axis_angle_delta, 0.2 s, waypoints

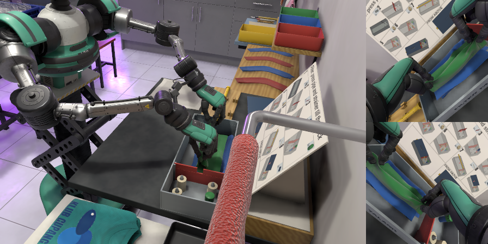R 703 -150 86, 13 2 -99, 92 38 13, 2, tips 16 29 125, 23 47 125, 5 45 125, -11 43 56, -22 42 51. L 669 19 88, 13 2 -99, -99 4 -13, 1, tips 15 -32 125, 25 -46 124, 8 -49 127, -10 -43 56, -22 -42 51. Base. Camera 909 -796 664, -33 75 -57, 90 43 4

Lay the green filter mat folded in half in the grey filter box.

right position: -0.4 -0.1 -0.5; rotation: -0.51 0.86 0.00 1.0; gripper: 0.0; thumb: 0.0 1.9 -0.6; index: -0.3 -0.8 -0.3; middle: 0.0 -0.7 -0.4; ring: 0.0 0.0 0.0; little: 0.1 -0.1 0.1
left position: -0.4 -0.1 -0.5; rotation: -0.08 1.00 0.00 1.1; gripper: 0.0; thumb: 0.2 -2.1 -0.7; index: -0.4 0.7 -0.3; middle: -0.3 1.0 -0.6; ring: 0.0 0.0 0.0; little: 0.0 0.0 0.0
base: 0.0 0.0 0.0
